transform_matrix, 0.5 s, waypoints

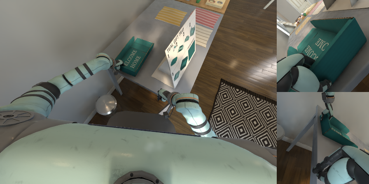R 273 -100 887, -1 -1 -100, 84 54 -1, 0, tips 11 40 101, 23 40 105, 2 40 105. L 504 183 820, 1 -1 -100, -89 46 -1, 3, tips 15 -34 102, 20 -50 104, 3 -50 103. Base. Head 6 63. Camera 89 7 1400, 39 4 -92, 10 -100 -1
right matrix: -0.536 0.844 -0.008 0.273 0.844 0.536 -0.006 -0.100 0.000 -0.010 -1.000 0.887; gripper: 0.000; thumb: 0.011 0.040 0.101; index: 0.023 0.040 0.105; middle: 0.002 0.040 0.105
left matrix: -0.457 -0.890 0.010 0.504 -0.890 0.457 -0.008 0.183 0.002 -0.013 -1.000 0.820; gripper: 0.003; thumb: 0.015 -0.034 0.102; index: 0.020 -0.050 0.104; middle: 0.003 -0.050 0.103
base: 0.000 0.000 0.000
head: 0.099 1.100

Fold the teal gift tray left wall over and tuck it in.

right matrix: -0.537 0.844 -0.008 0.274 0.844 0.537 -0.007 -0.100 -0.001 -0.011 -1.000 0.886; thumb: 0.008 0.038 0.102; index: 0.022 0.041 0.105; middle: 0.002 0.042 0.106
left matrix: -0.301 -0.954 0.004 0.487 -0.954 0.301 0.003 0.170 -0.004 -0.003 -1.000 0.816; gripper: 0.000; thumb: 0.018 -0.063 0.083; index: 0.016 -0.030 0.094; middle: 0.003 -0.043 0.100
